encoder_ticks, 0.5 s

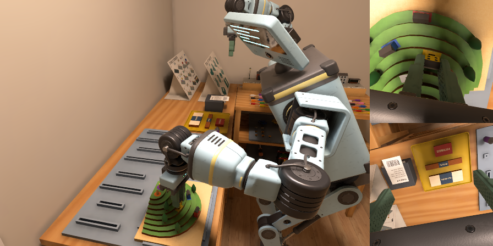R joints 26 142 42 105 149 -98 42, 352 -251 395, 0 0 -100, 0 100 0, 110. L joints 126 82 -90 104 92 -95 5, 445 488 90, 0 0 -100, 30 95 0, 20. Torso joints 353. Base. Camera 288 1016 635, 21 -86 -46, -97 -23 -2
2345,3662,2524,3241,3741,935,2529,110,3478,2978,1028,3231,3095,970,2104,20,353,0,0,2048

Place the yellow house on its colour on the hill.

2345,3662,2524,3241,3741,935,2529,110,3462,2979,1023,3233,3088,989,2102,17,353,0,0,2048
